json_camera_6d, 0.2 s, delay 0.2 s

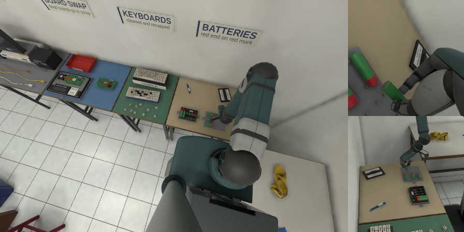R 360 -14 1060, 24 38 89, 9 -93 37, 4, tips 15 32 124, 16 58 125, 6 44 68. Camera 1040, 0 -37 -93
{"arm": {"position": [0.360, -0.014, 1.060], "rotation": [-0.967, 0.011, 0.255, 0.087, -0.925, 0.369], "gripper": 0.004, "thumb": [0.015, 0.032, 0.124], "index": [0.016, 0.058, 0.125], "middle": [0.006, 0.044, 0.068]}}

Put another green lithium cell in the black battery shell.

{"arm": {"position": [0.269, -0.015, 1.060], "rotation": [-0.795, 0.600, 0.088, -0.444, -0.676, 0.589], "gripper": 0.000, "thumb": [0.016, 0.046, 0.120], "index": [0.018, 0.047, 0.121], "middle": [0.006, 0.045, 0.063]}}
